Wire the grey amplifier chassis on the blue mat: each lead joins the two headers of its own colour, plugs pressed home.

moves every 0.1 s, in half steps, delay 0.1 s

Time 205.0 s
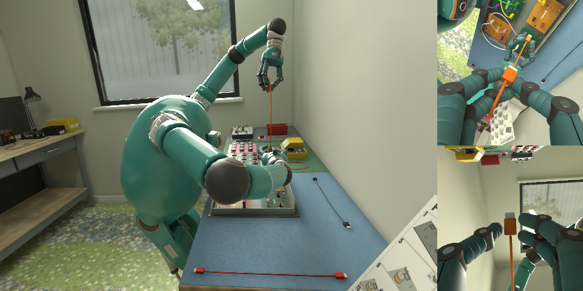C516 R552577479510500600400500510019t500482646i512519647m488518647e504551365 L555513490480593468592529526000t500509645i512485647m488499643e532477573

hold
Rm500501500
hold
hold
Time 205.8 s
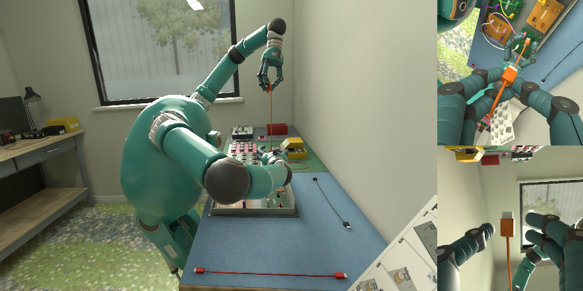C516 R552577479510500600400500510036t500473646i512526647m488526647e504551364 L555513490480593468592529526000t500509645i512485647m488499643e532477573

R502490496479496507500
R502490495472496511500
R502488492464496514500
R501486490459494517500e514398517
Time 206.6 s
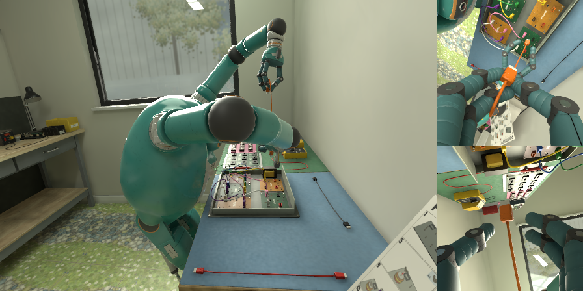C516 R552573475499547588401485507036t500473646i512526647m488526647e509518369 L555514490480593468592529527000t500509645i512485647m488499643e532477573

R504486491454494519500
R504486491460496518500
R505488493468496513500
R503492494475496509500
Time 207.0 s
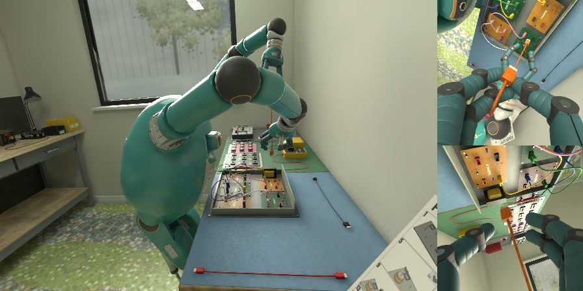C516 R553571472487573566404473510036t500473646i512526647m488526647e514501381 L555513490480593468592529526000t500509645i512485647m488499643e532477573

R502494495483498507500
hold
hold
R499502503t500502500i500498500m500498500
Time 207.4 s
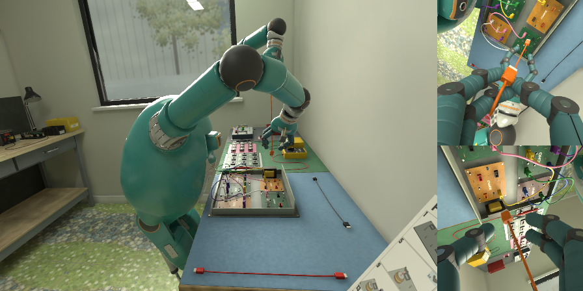C516 R554569470482581556406470512036t500473646i512526647m488526647e517497386 L555513490480593468592529526000t500509645i512485647m488499643e532477573

R501504513500502496500t500506500i500494500m500494500
R500510525499506494500
R502514529497508495500t500503500i500498500m500498500
R501518527498506497500t500505499i500496499m500495499
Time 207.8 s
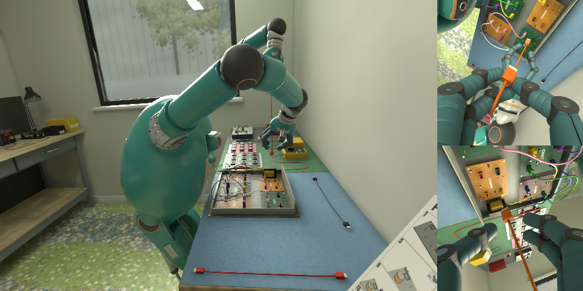C516 R554570473485581556405472514027t500477646i512522647m488522647e517496388 L555513490480593468592529526000t500509645i512485647m488499643e532477573

R501520518t500502500i500498500m500498500
R500520509
R500516504
R500512504
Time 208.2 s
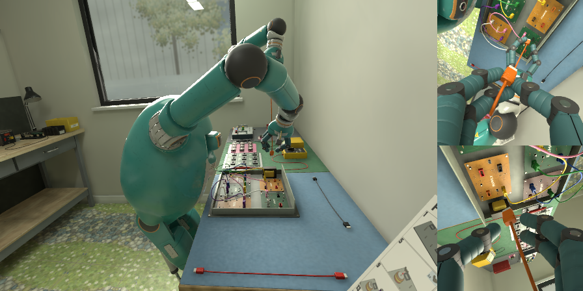C516 R554575477487582556405473517022t500480646i512519647m488519647e520496391 L555513490480593468592529527000t500509645i512485647m488499643e532477573

hold
hold
Rt500505500i500495500m500494500
Rt500506500i500494500
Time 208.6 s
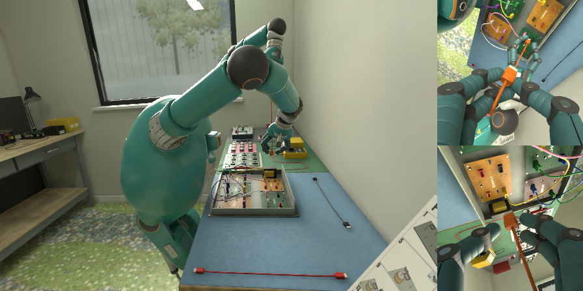C516 R554576478487582556405474517022t500480646i512519647m488519647e521497391 L555513490480593468592529526000t500509645i512485647m488499643e532477573

Rt500506500m500493500
Rt500506500i500494500m500493500
Rt500506500i500494500m500493500
Rt500501499i500499499m500493499
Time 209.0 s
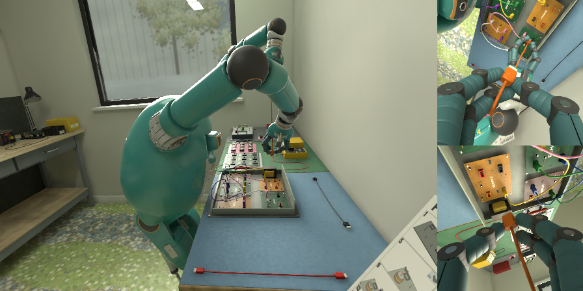C516 R554576477487582556405474517010t500486646i512514647m488512647e521497391 L555513490480593468592529526000t500509645i512485647m488499643e532477573

Rt500503499i500497499m500498499
Rt500507497i500493497m500497498
Rt500511496i500490497m500494497
Rt500513494i500488495m500493496
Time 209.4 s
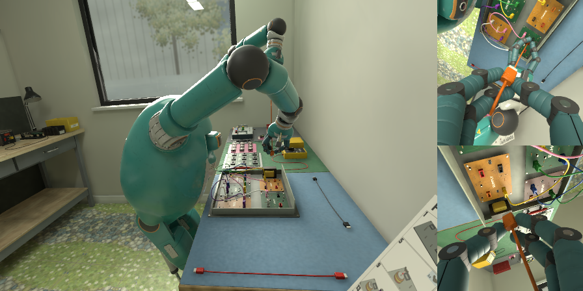C516 R554576477487582556405474517005t500488646i512514647m488507646e521497391 L555513490480593468592529526000t500509645i512485647m488499643e532477573

Rt500511495i500487495m500494497
Ri500486494
Ri500485494
hold
hold
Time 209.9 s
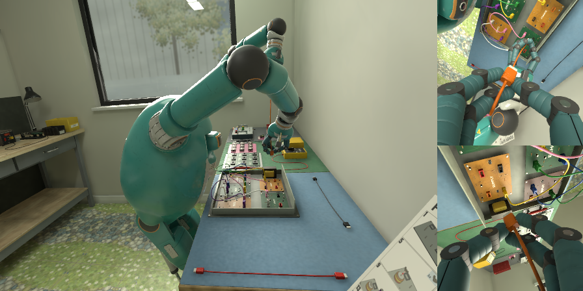C516 R554576477487582556405474517000t500491645i512514647m488501643e521497391 L555513490480593468592529526000t500509645i512485647m488499643e532477573

R503506514498490501500t500517492i500479491m500492497 L498516517501508497500t500483490i500520492m500508496
R507512528495478503500t500527483i500471485m500485491 L496532537500516496500t500473483i500528487m500515492
R511516540492470502500t500529481i500469483m500483490 L495546556499524494500t500471480i500530485m500517490
R513516543490464503500t500530480i500470485 L494556566498534492500t500472481
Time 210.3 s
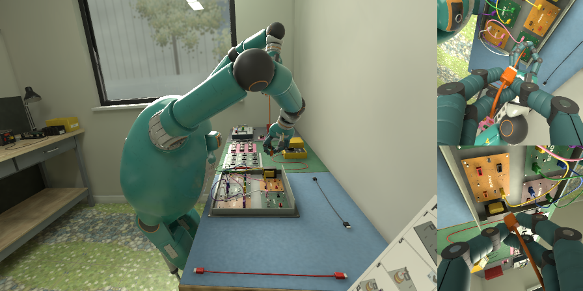C516 R555578481480583552404473507000t500492644i512514647m488497642e525498395 L554518495480593469595527519000t500507644i512485647m488502642e532479576

R511518544488458502500m500487492 L491568577494546490500e493538568
R512518546488452502500e549522594 L490578584493554488500m500513492e491522542
R513522548487446501500t500528481i500469484 L488584585490562487500e487552574
R511526547486444499500 L486586584487566485500
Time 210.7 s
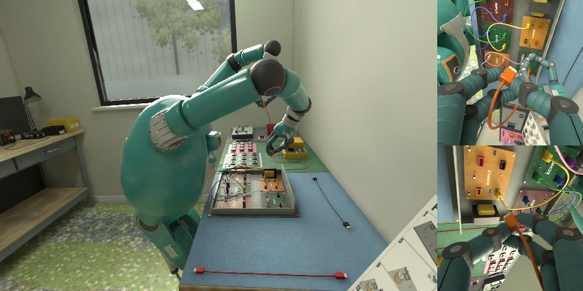C516 R558582491464586535407470478000t500493644i512515648m488496641e536503412 L552534512478594474597518483000t500506643i512484648m488503641e530486591

R510534545485444497500 L486592584486566487500
R510534542484442495500 L484590578484568488500
R508540535485444495500 L483596572483568491500
R506544531487448494500 L483600567483568494500
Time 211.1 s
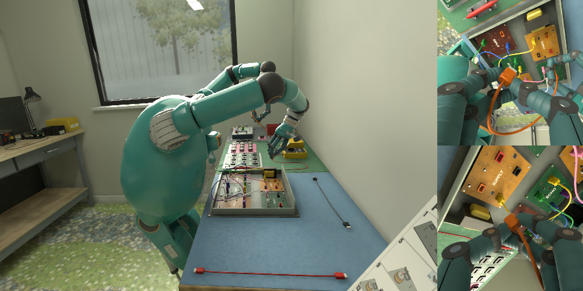C516 R560589499456590506424467444000t500493643i512515648m488496641e542512437 L549554530474593475577504436000t500506643i512484648m488503641e526500607

R505548525489452493500 L482600561484562495500e477538536
R502550520490460494500 L480596555485554497500e479530528
R501550511494474494500 L482586545486544499500e486524520
R500550504498486497500 L486574536488536500500e495524512
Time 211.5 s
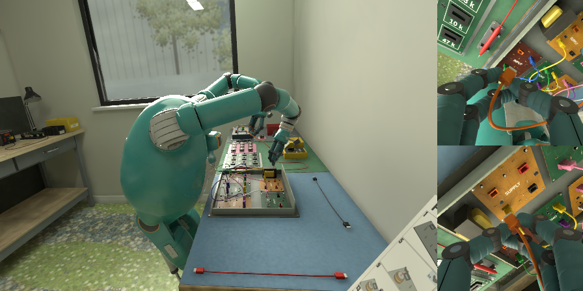C516 R561599504461591484445464425000t500493643i512515648m488496641e542520455 L545576543466591477543493410000t500506643i512484648m488503641e521509615

R501540502499494498500 L490558527493526499500
R500532500 L490544519496516500500
R500516500 L494524510497508499500
hold
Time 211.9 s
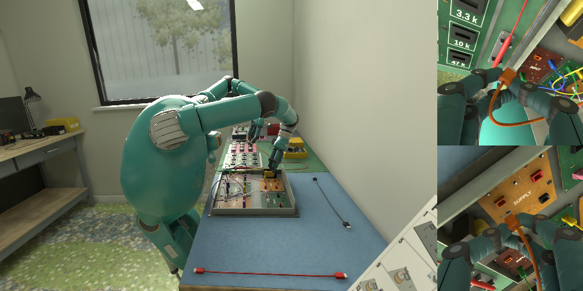C516 R561607504463591482448463423000t500493643i512515648m488496641e542526459 L542587549462590479527489404000t500506643i512484648m488503641e520514617

L500500500
hold
R502500499
R503506501495500498500
R504512500490500499500
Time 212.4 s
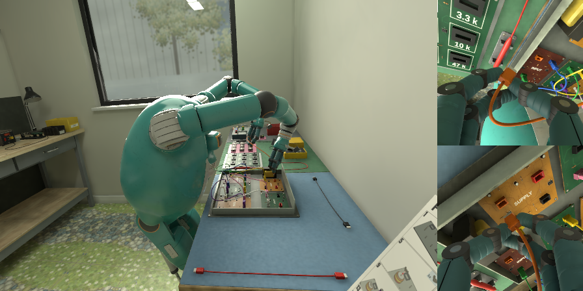C516 R561608504463591482448463423000t500494643i512515648m488496641e542526459 L542588549462590479526488404000t500506643i512484648m488503641e520514617

R503516501488500500500
R503516498488500500500
R502516499490500499500
R502514499
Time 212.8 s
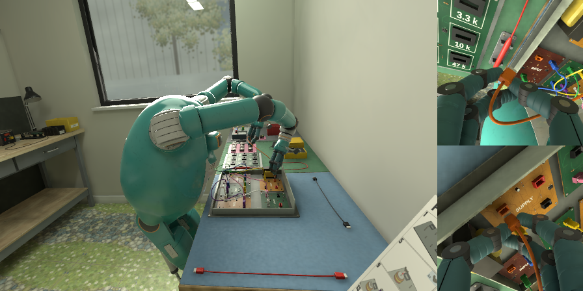C516 R562611504464589474448457426000t500494643i512515648m488496641e540531464 L542588549462590479526488404000t500506643i512484648m488503641e520514617

R502510499
R500510500
R500512500
R500512500
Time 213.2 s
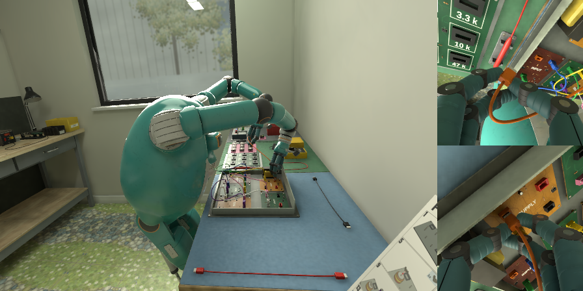C516 R562613504464589473448456427000t500494643i512515648m488496641e540533466 L542588549462590479526488404000t500506643i512484648m488503641e520514617

R500512500
R500516500
R502520499
R501524497
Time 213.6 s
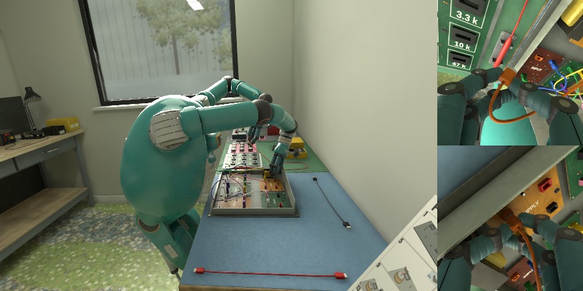C516 R562615504464589473447456427000t500495642i512517648m488497641e540534466 L542588549462590479526488404000t500506643i512484648m488503641e520514617

R499528498
R498530497t500523484
R500528496
hold
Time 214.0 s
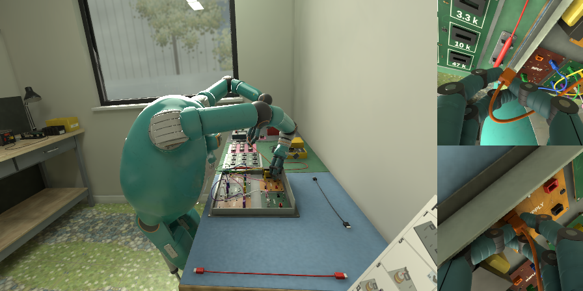C516 R562617504465589473448457427000t500498640i512519648m488496641e539536467 L542588549462590479526488404000t500506643i512484648m488503641e520514617

hold
Rt500521487
hold
R499514494
R499510494
R500504496
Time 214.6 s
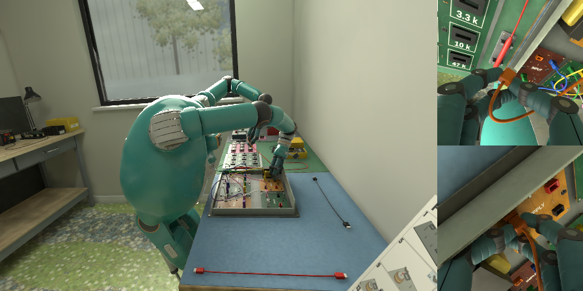C516 R562617504465590473448457426000t500499640i512520648m488496641e539536467 L542588549462590479526488404000t500506643i512484648m488503641e520514617

R500500496i500468485m500488493
R500498496t500513492i500472488m500495497
R500498496t500497501i500487495m500510503
R500496496t500485504i500497498m500520506
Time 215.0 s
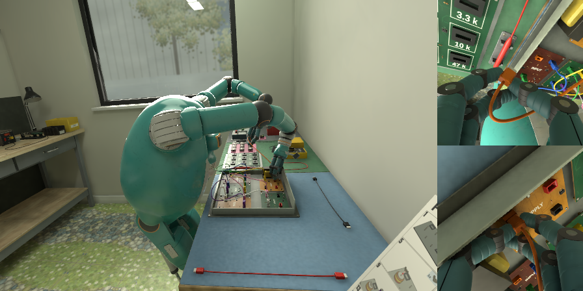C516 R562616504464589473448457426000t500498641i512519649m488496641e540535466 L542588549462590479526488404000t500506643i512484648m488503641e520514617

R501492497t500483505i500499498m500521506
R502484499t500482505i500499498m500517505
R507474501t500487502i500499498
R527462494t500491501m500503500
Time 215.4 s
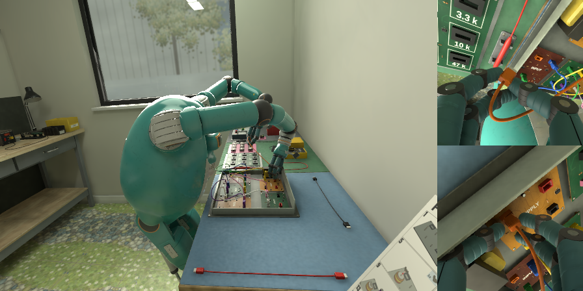C516 R562615503464589473448456427016t500483645i512518647m488515647e540534465 L542587549462590479526488404000t500506643i512484648m488503641e520514617

R547452485i500500499 L499502498502500499500
R555440464502512496500i500501501 L492504482506500499500
R555434443505522493500t500498500i500501501 L485508462513502499500
R554434417506532487500e519428409 L477510444524502498500
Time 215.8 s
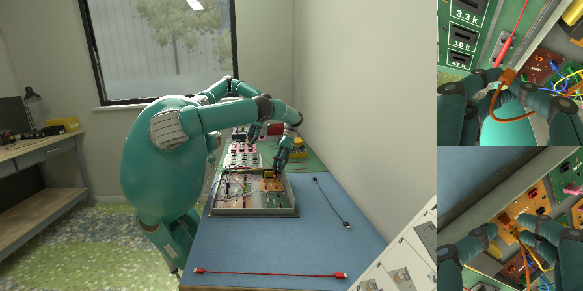C516 R569604500464590474446458427023t500477646i512517646m488518647e540530464 L541588548463591480526490404000t500506643i512484648m488503641e521514617

R546448398508540486500t500503500e513424385 L472510431532500496500
R538464384507544484500t500505499e504434373 L465514423538500494500
R535480379506546483500e491444374 L463524418542500492500
R537492378506548478500e483454381 L467538426540500493500
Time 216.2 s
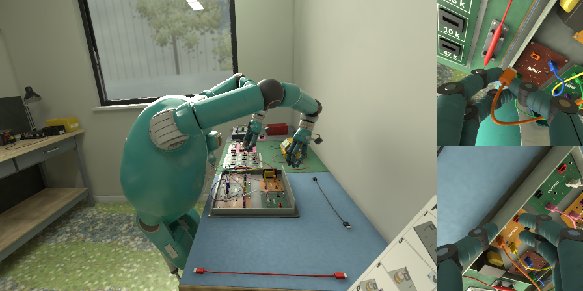C516 R579593479469594489423468444023t500478646i512518647m488518647e543515440 L535590534465594502525511404000t500506643i512484648m488503641e538511601

R537498378503550477500 L475550443535500494500
R533500380500550479500t500501500 L485556465523500496500
R533502380500548479500 L493554483511500499500e525524440
R535516384497544479500 L495544496e513518470
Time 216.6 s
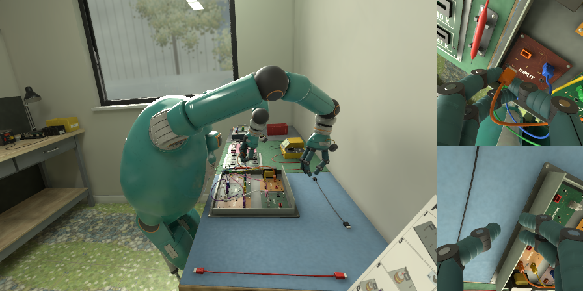C516 R587592452483599501404484476021t500480645i512518647m488518647e538507416 L530600521469592526526534410000t500506643i512484648m488503641e554512572

R534532389495540482500 L499530498e507518489
R528550404495534487500 L500516500
R524560420496526489500 L501506502500500500500
R517562440498516492500e501544469
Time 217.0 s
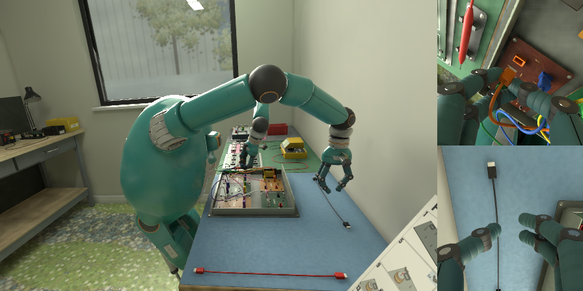C516 R594599428497600501400497506020t500481645i512518647m488518647e534508402 L529607521469591527526535410000t500506643i512484648m488503641e556516568

R513558458e507548480
R509548472e507536492
R505536484e505524497
R505516493e502512499
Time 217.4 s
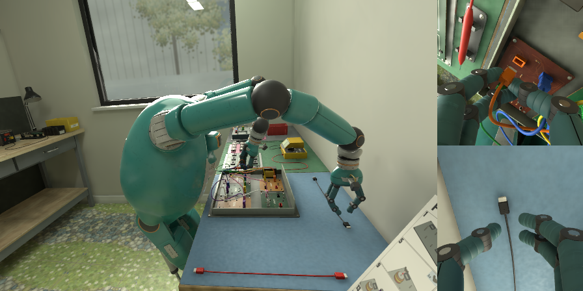C516 R596612418500600500401500513020t500481645i512518647m488518647e534517398 L529608521469591527526536410000t500506643i512484648m488503641e556516568

hold
hold
L500500500
L500500500
L501506497506498499500
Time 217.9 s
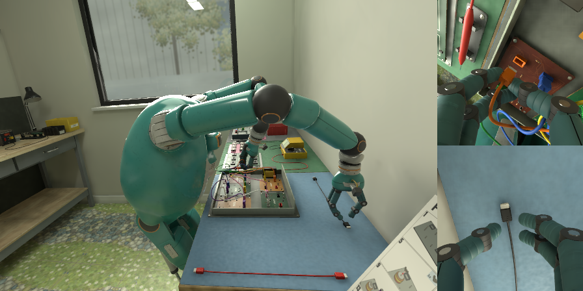C516 R597614417500600500401500513020t500481645i512518647m488518647e535518398 L529608521469591527526536410000t500506643i512484648m488503641e556516568

L502514495512498498500
L502518495512498498500
L500518496510498497500
L501516497
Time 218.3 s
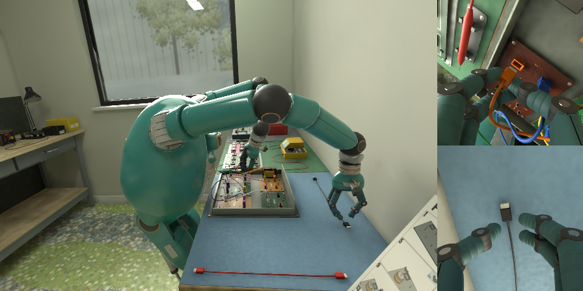C516 R597614417500600500401500513020t500481645i512518647m488518647e535518398 L530610520470590533528541413000t500506643i512484648m488503641e558517563

L500512500
L500512500
L500512500
L500512500
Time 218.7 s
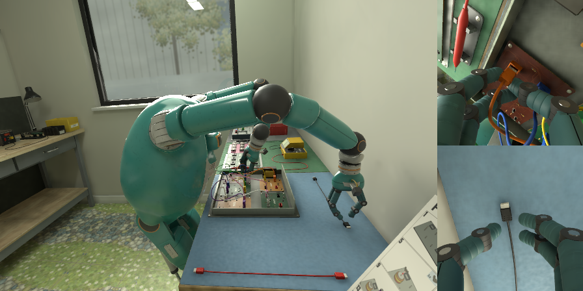C516 R597614417500600500401500513020t500481645i512518647m488518647e535518398 L529613520470589535529543414000t500506643i512484648m488503641e558519560

L500516500
L501518502
L501522502
R500500500 L501526502t500476484
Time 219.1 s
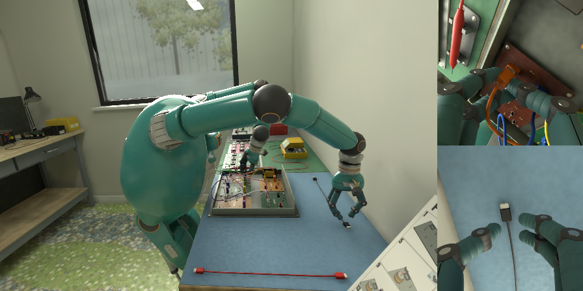C516 R597614417500600500401500513020t500481645i512518647m488518647e535518398 L529615520471589535529543414000t500504641i512482648m488502642e559521560

L501528502
L500522504t500479486
hold
hold
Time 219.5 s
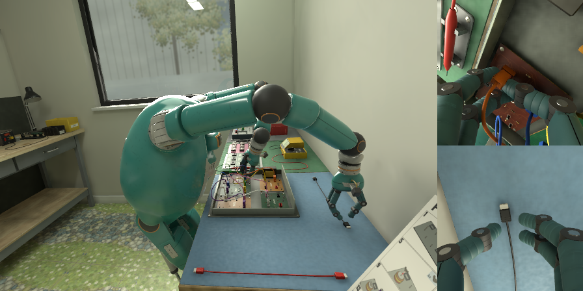C516 R597614417500600500401500513020t500481645i512518647m488518647e535518398 L530617519471589535529543414000t500500639i512480648m488503641e559522559

R505510497500494500500 L499512507t500486492i500532486m500509495
R510520494500488500500 L498506505t500490495i500528489m500506497
R510524494498486501500 L500502504t500492497i500525491m500503499
R507524496498490501500 L500500504t500493497i500524491m500502499
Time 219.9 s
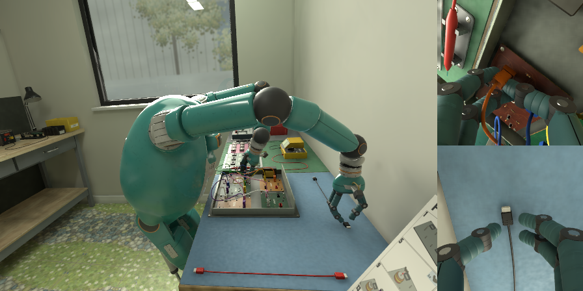C516 R598616416500600500400500509020t500481645i512518647m488518647e535521398 L530616519471589535529543415000t500501639i512480648m488503641e559522559

R502522499 L500498504t500498500i500519494m500498501
R500518500t500504500i500496500m500496500 L499498503t500508503i500509496m500488503
Ri500495500m500495500 L499496503t500515505i500502498m500482505
Rt500504500i500495500m500495500 L499492503t500517505m500480505
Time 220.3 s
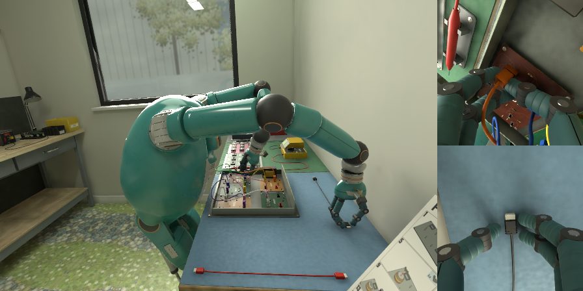C516 R598621415499600500400499504019t500481645i512518647m488518647e537524399 L530616520471589535529543414000t500503641i512481649m488501642e559522560

R500504500t500504500i500494500m500495500 L500486500t500518505m500486503
Rt500504500i500494500m500495500 L505476497t500513502i500501498
Rt500499500m500499500 L525464495t500514501i500495499m500493500
Rt500499500i500496499m500500499 L544454496t500508500
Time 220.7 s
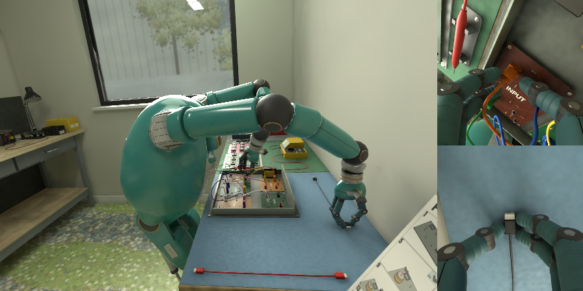C516 R598620415499600499400499504012t500485646i512515647m488513647e537524399 L530613520471589534529543414022t500521646i512482647m488482647e558519561

Rt500506498i500495498m500495498 L547446498t500501499m500496500
Rt500511496i500492497m500492497 L538446499t500496499m500498500
Rt500514494i500490496m500489496 L522466499
hold
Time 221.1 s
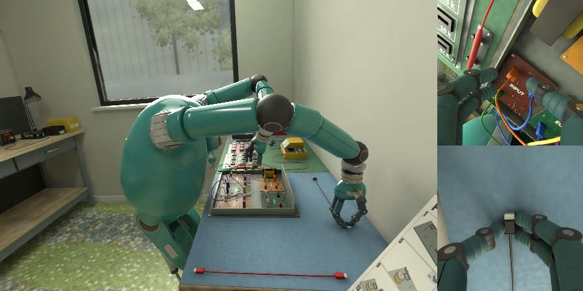C516 R598620415499600499400499504010t500486646i512514647m488513647e537524399 L539601520471589534529542414033t500527646i512477646m488477647e556513565

Rt500512495 L500500500
hold
hold
hold
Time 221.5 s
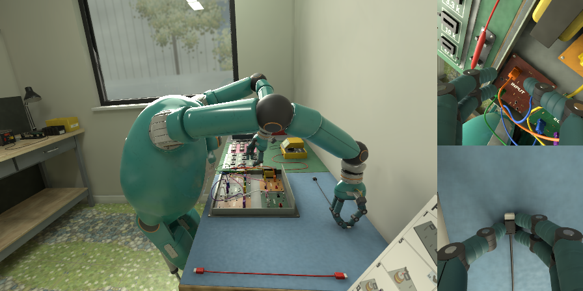C516 R598621415499600499400499504009t500487645i512513647m488512647e537524399 L539600520471589534529543414031t500525645i512477646m488477647e556513565

R500494500 L506490499498488501500t500504500i500495500m500496500e495490512
R500482504502500499500 L510480497496474500500t500505500i500494500m500494500e491486524
R502462520506506499500t500510496i500492497m500491497 L512474498493462499500t500505500e486484536
R499446539509512500500t500508497i500493497m500492497 L512472498491454500500e483486547
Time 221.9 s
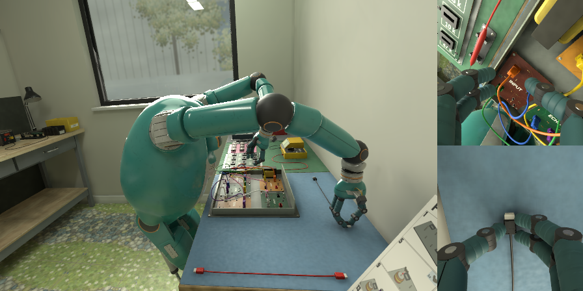C516 R598619416500600500400500504009t500487645i512513647m488512647e536523398 L541598519467590530537541417036t500527646i512474646m488474647e555511568

R497432564513520499500 L512470498490446499500
R497416584519528496500i500493498 L514468497489440497500
R496404599523534496500i500494498 L514466497490436494500
R495402609525536495500e483438514 L512468498490434494500
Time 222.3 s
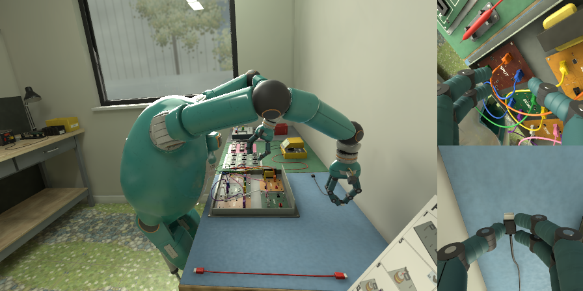C516 R599604429503599510402501519009t500486645i512513646m488512647e534514399 L543591518461592509567535435042t500530646i512471646m488471647e550508579

R497398612526538492500 L510468497489434493500
R495398613525538491500 L510468497491434492500
R494402611524538489500 L510468497492436491500
R494400611523536487500 L511468496494440490500
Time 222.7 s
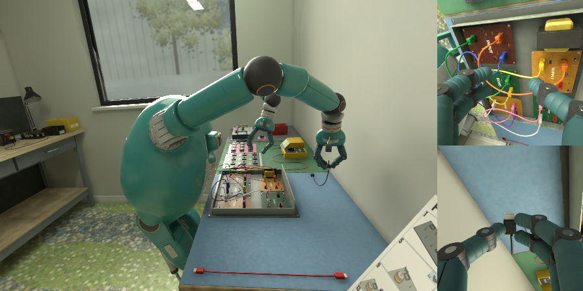C516 R598582454514596526411501546009t500486645i512513647m488512647e530500402 L546584517468593483593527473042t500530646i512471646m488471647e541504593

R495400613522536485500 L511470496495448491500
R494402611520536486500 L510470494496456493500e468476520
R492402599515532487500 L510468494499470494500e477476508
R490400579512526489500e465442552 L511468496501484497500
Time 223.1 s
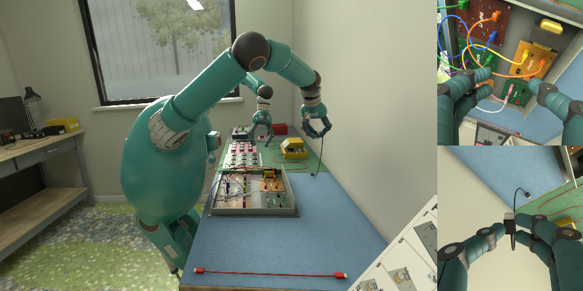C516 R598560479533588534427501569009t500486645i512513647m488512647e525485413 L549577515484594469597520511042t500530646i512471646m488471647e533500600

R482400549508514493500e467460523 L507480496500492500500
R474398519503502498500
R462400494498490504500
R452396477493482508500e481494462
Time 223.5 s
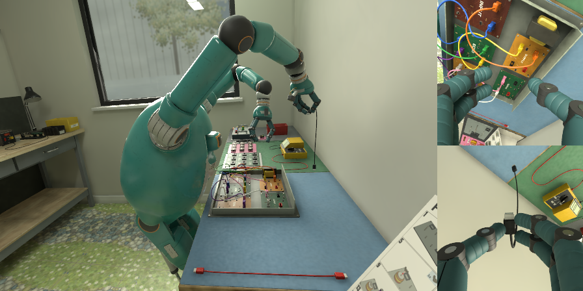C516 R594538491542584535436500577009t500486645i512513647m488512647e517475419 L550572514488594467596519519042t500530646i512471646m488471647e531498601

R442400466490476510500t500509496e488502459
R435404459486470512500t500510496i500492497m500491497e487502466
R428416454485466513500t500511495i500491497m500490496e495506471
R424430451482466513500t500512495e492502477 L502502499
